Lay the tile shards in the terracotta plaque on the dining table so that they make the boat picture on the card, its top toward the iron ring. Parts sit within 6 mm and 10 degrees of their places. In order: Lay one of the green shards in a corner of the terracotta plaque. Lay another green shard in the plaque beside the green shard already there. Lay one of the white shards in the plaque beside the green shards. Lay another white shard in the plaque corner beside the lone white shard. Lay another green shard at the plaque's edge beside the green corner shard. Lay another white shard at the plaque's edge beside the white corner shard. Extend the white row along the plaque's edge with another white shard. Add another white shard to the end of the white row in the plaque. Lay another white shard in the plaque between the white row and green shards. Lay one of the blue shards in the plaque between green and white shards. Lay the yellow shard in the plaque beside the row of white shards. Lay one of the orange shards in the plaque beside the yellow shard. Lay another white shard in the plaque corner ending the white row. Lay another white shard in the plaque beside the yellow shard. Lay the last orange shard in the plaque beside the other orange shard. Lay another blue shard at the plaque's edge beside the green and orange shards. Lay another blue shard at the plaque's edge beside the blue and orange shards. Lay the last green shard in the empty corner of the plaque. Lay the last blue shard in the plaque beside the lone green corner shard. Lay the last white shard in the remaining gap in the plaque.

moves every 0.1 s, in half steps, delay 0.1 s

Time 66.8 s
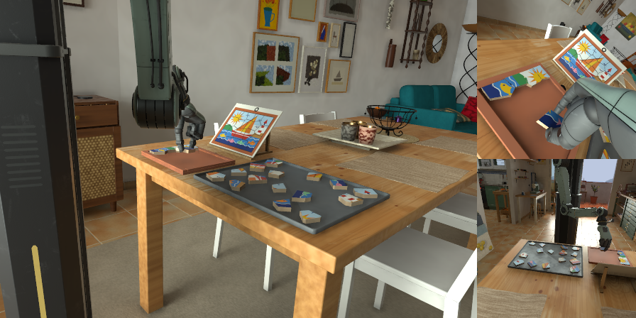C515 R454571556495600492558509581019t520530649i520582650m508554576r486551568e459519452

R423510535498524502500
R447508523500516502500
R470506515500510502500
R487504506
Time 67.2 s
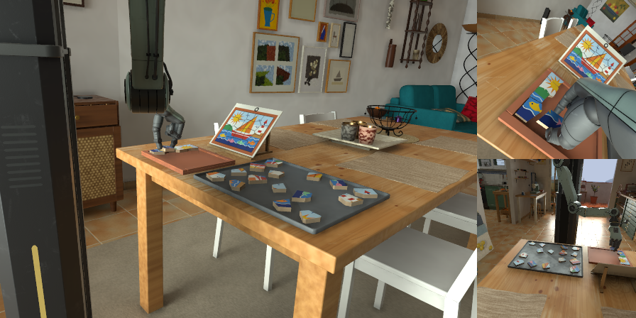C515 R439572563493599492570510571019t520530649i520582650m508554576r486551568e453515461

R498502502
hold
hold
hold
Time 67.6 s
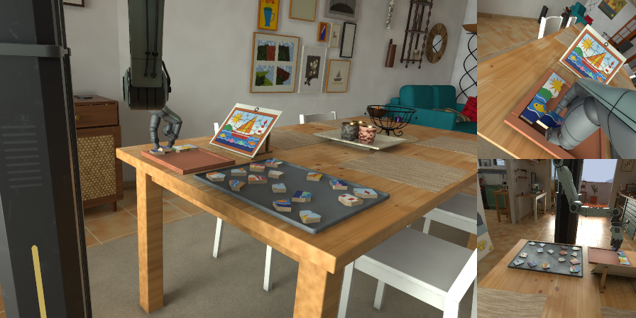C515 R437573563492599492571511569019t520530649i520582650m508554576r486551568e452514463

hold
hold
hold
R502500500
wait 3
R500512498
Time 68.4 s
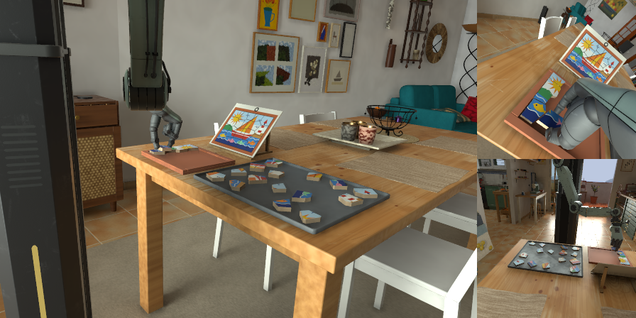C515 R437572563492599492571511569019t520530649i520582650m508554576r486551568e452514462

R499518496
R502520498
R502520500
R502518502
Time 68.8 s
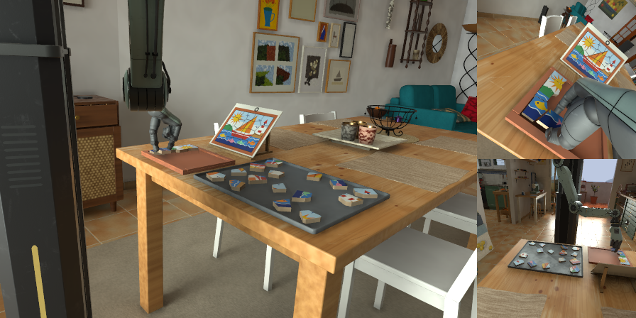C515 R437575563492599492571511569019t520530649i520582650m508554576r486551568e452514462

R500514502
R498508502
R496506503
hold
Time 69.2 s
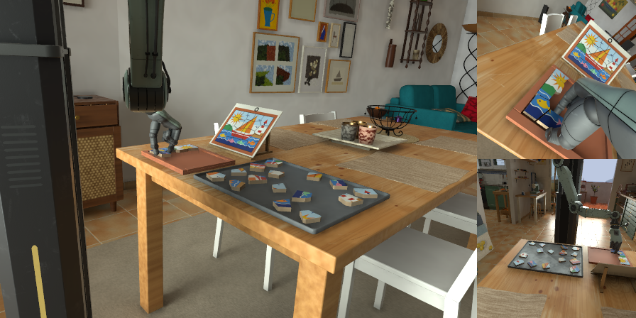C515 R436578563492599492571511569019t520530649i520582650m508554576r486551568e452514462

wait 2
Rt501505499i501495499
Rt499500500i500499500
Rt500499500i500501500
hold
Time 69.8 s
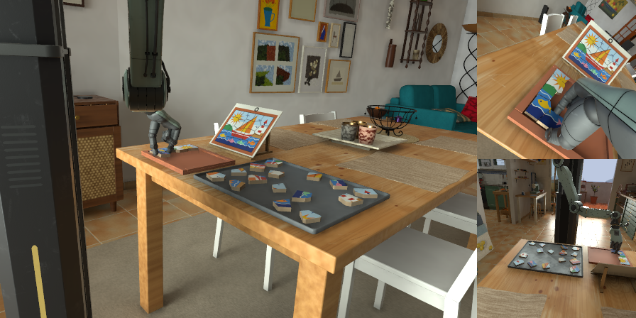C515 R436578563492599492571511569021t519528649i520583650m508554576r486551568e452514462

Rt500499500i500501500
Ri500501500
Rt500498500i499503500m500500501r500500501
Ri500503500m500499506r500498505
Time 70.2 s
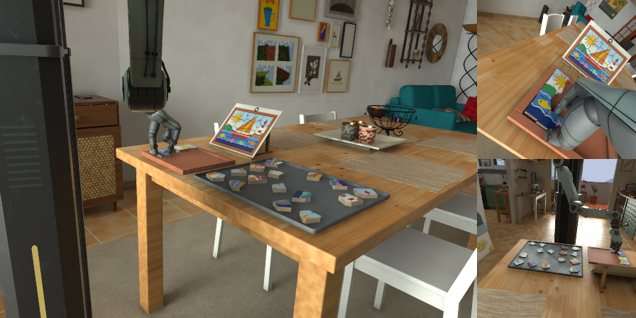C515 R436578563492599492571511569022t519527649i520584650m508554576r486551568e452514462

Ri500502500m500498508r500499506
Rm500499507r501498506
R502498500t500497500i500502500
R502490500t500494500i500506500m500500503r501499504
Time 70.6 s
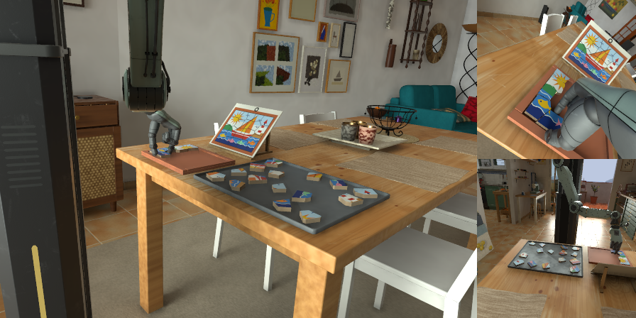C515 R436578563492599492571511569024t519526649i520587650m508552584r486549574e452514462

R511484494500498500500t500493500i500506500m500500503r500499504
R526478486500494500500m500500504
R542478473500490500500m500501503r500500502
R558482460500486500500m500500503
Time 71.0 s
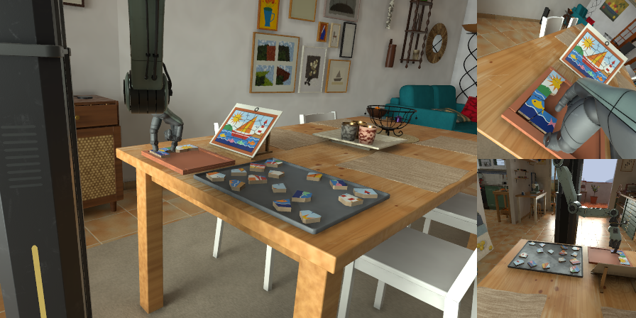C515 R440573561493599493569511572034t519519649i520593650m508552588r487548578e453516460

R571486450502482498500r500500501
R582492442502480498500m500500501
R587496435502478498500
R586498433500478500500
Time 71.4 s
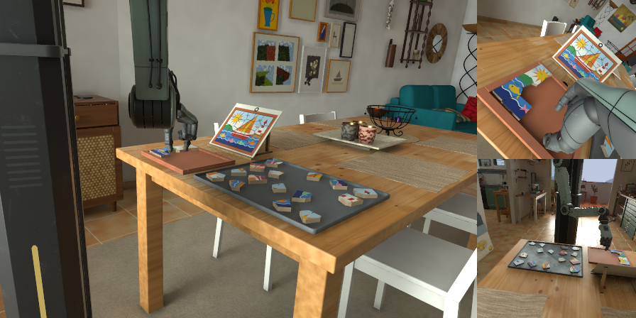C515 R458570547495600493556508582035t519519649i520593650m508552590r487548579e463523440

R586498433500478500500
R586500431502478498500
R584500429502478498500
R583500428502478498500
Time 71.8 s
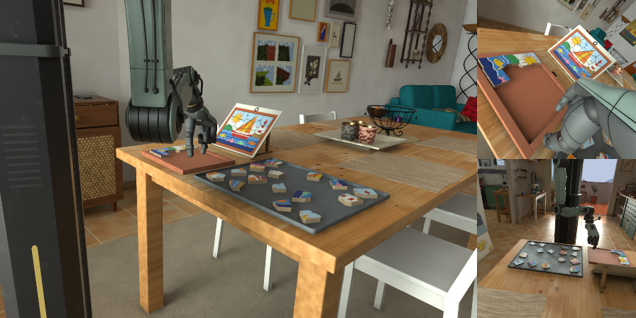C515 R474569533497600494543507590035t519519649i520593650m508552590r487548579e466525426

R582502430502478498500
R576504433500480498500
R570504436500482498500
R567504436500482500500
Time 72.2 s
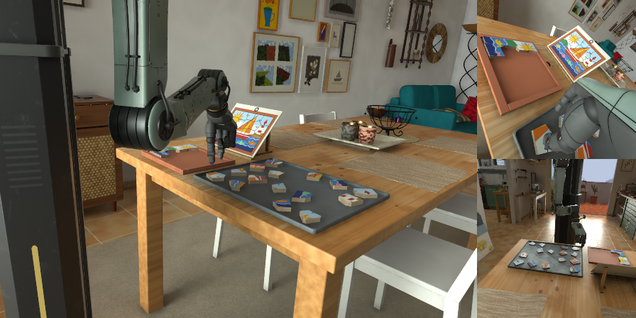C515 R491568517498600495528506596035t519519649i520593650m508552590r487548579e464525412

R563504439500482500500
R561504441500484498500
R561504439500484498500
R561504439500484498500
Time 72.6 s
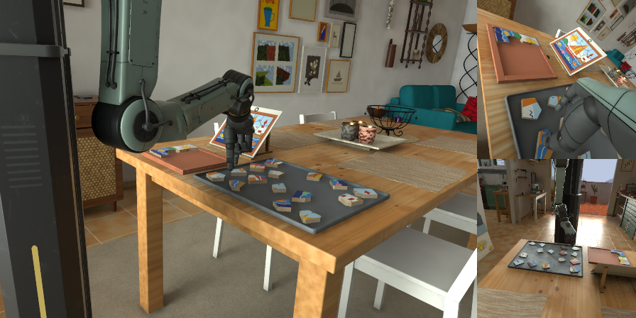C515 R507568501499600496514504599035t519519649i520593650m508552590r487548579e457524407

R561506439500484498500
R559508440500484500500
R561508437500484500500
R562508433498482498500
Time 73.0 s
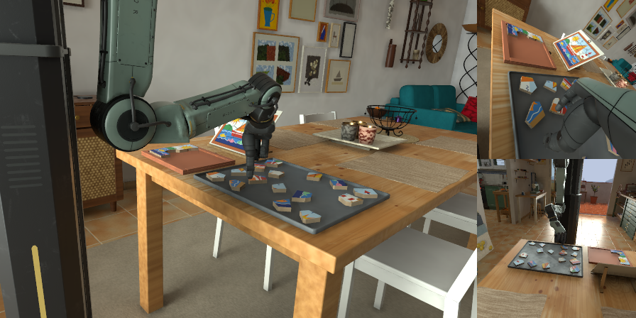C515 R520569487500600498501502600035t519519649i520593650m508552590r487548579e456524412

R562508433498482500500
R565508428498482500500
R570508422498480500500
R573510415500478500500
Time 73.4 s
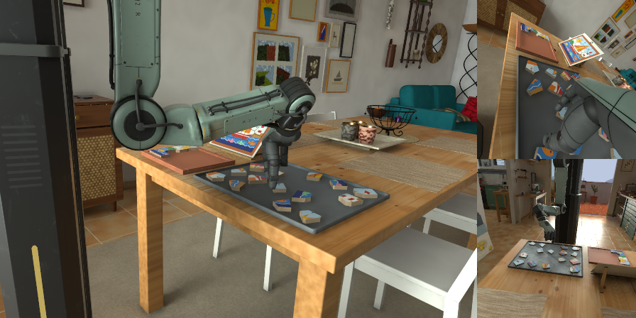C515 R534570471500600499487501599035t519519649i520593650m508552590r487548579e463525418

R576514410500478500500
R571516415498480500500
R561516427496482501500
R545514444496488501500
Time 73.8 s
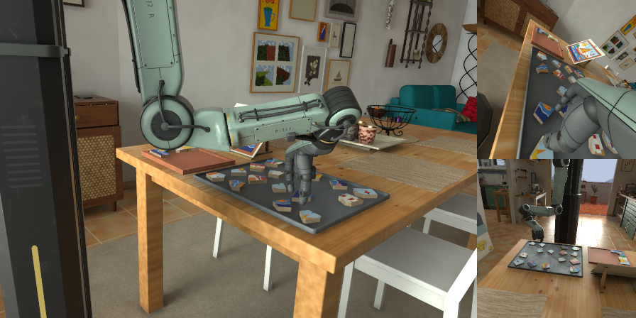C515 R548572452501600501472499596035t519519649i520593650m508552590r487548579e478524419

R531510465496492501500
R517508483
R507506495498498500500
hold
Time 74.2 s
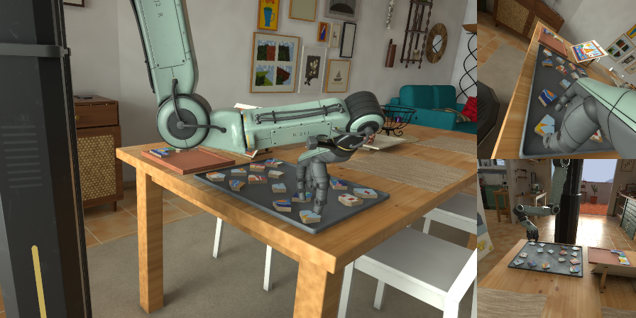C515 R552573447500600501468500595035t519519649i520593650m508552590r487548579e483524419

hold
R504516501
R505528503498500500500
R503530504
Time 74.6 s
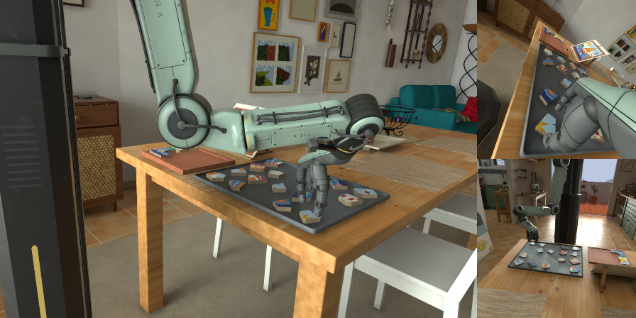C515 R552576447500600500468500595035t519519649i520593650m508552590r487548579e484524419

R502526502t500502500i500499500
R502520500t500504500i500496500m500500499
R502514500t500501500i500499500m499500500
hold
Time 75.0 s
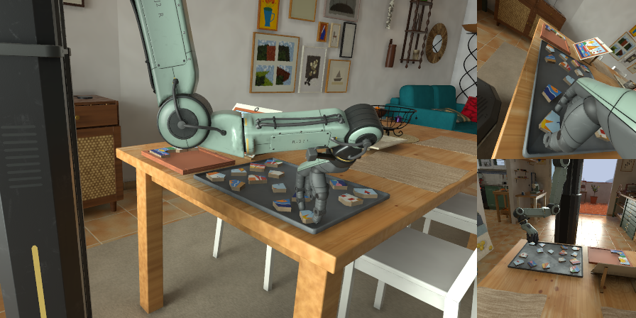C515 R552580447500600500468500595031t519521649i520590650m508552589r487548579e484524419

Rt500499500
Rt500502500i499498500
Rt500505500i500494500m501500500
Rt500509500i500490500
Rt500505500i500494500
Rt500499500i500498500
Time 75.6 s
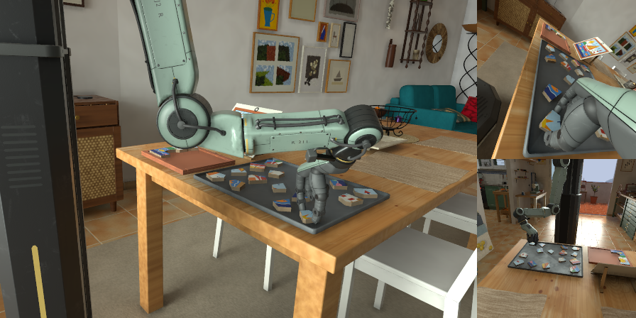C515 R552580447500600500468500595026t519524649i520587650m508552589r487548579e483524419

Rt501503499i501495499m500500499
Rt501508498i501491498m500500496r500500497
Rt501512498i501489498r500500496
Ri501490498m500500496
Rt500512498i501489498m500500496r500500496
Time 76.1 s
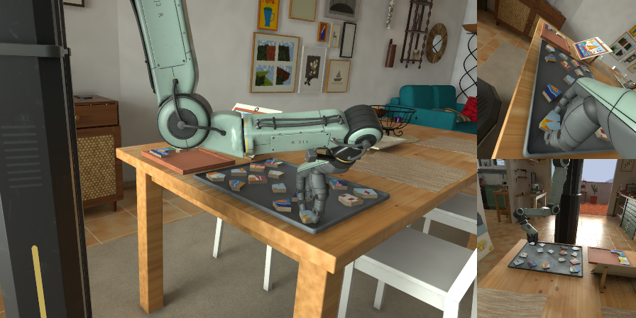C515 R552580447500600500468500595024t520525648i520585650m508552586r487548577e483524419

Rm500500496
Rm500500496r500500497
Rt501511498m500500496r500501497
R502502502
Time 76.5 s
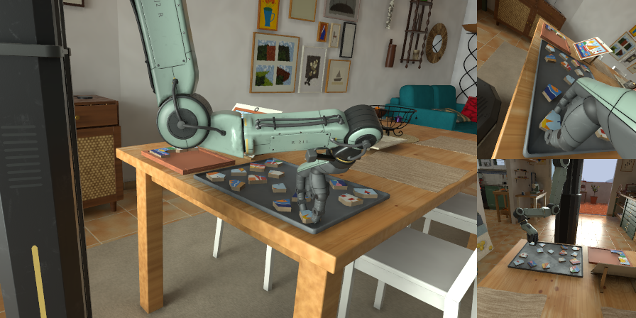C515 R552580447500600500468500595024t519526648i520584650m508552582r487548573e483524419

R502494502m500500496r500501497
R501484504
R491474520500504500500m500501498r500501497
R478470538500510502500
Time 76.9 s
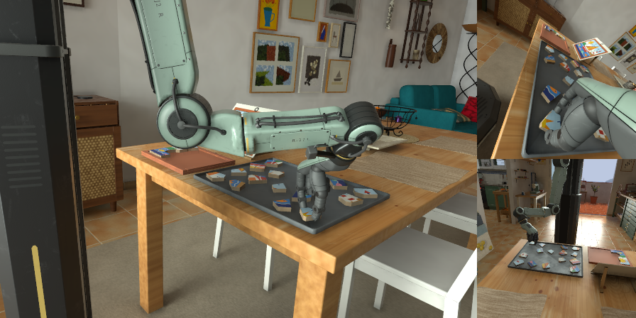C515 R552577448500600500468500595024t519526648i520584650m509552577r487549569e482524419

R463474559502514502500
R453480575502516500500m500501499r500502499
R444488590502520502500
R439492599504522501500
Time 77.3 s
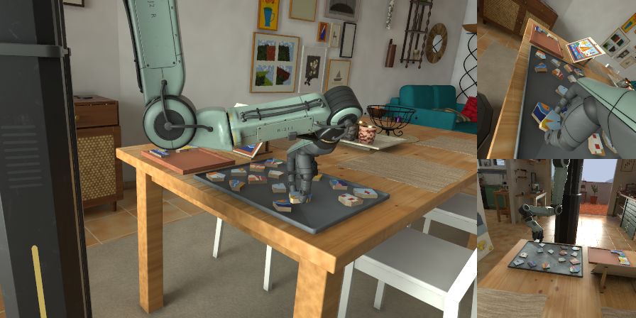C515 R545571459500600500477500597024t519526648i520584650m508554576r487551567e474525420

R437496598504522501500
R440498593504522499500
R444500590504522499500
R447500586506520501500
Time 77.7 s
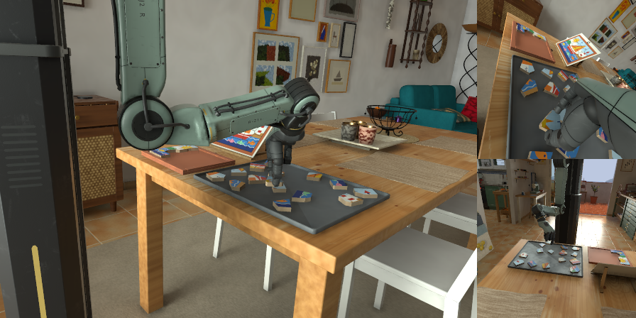C515 R531569481500600501494499600024t519526648i520584650m508554575r487552567e462525417

R449502581506518501500
R450502579504518499500
R452502579504518499500
R452502579504518499500
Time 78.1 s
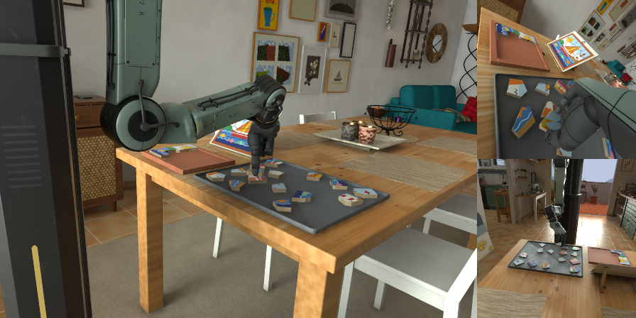C515 R518568502500600502510497599024t519526648i520584650m508554575r487552567e460525412

R452504579504518499500
R451504581504518499500
R449504583504518501500
R447504586504520501500
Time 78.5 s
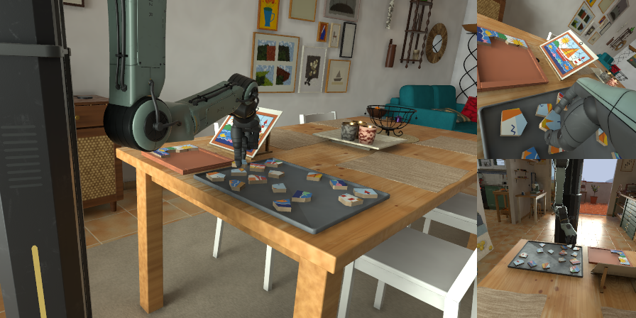C515 R506568519501600504524496597024t519526648i520584650m508554575r487552567e464525414

R446506590504520499500
R443504597504520499500
R439506599504522499500
R436508602504524499500
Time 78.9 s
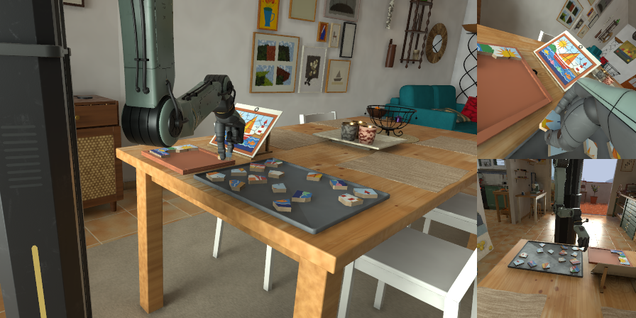C515 R494569540502600506539494592024t519526648i520584650m508554575r487552567e468525427

R434508604504524499500
R436506604504522499500
R437508600502522500500
R439510595502522500500
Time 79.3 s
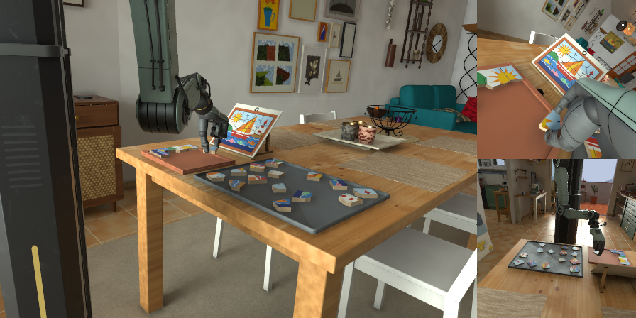C515 R479570562505600507555492583024t519526648i520584650m508554575r487552567e466521449

R444510588502520500500
R452510577502516500500
R463508561502514500500
R476506540502510500500
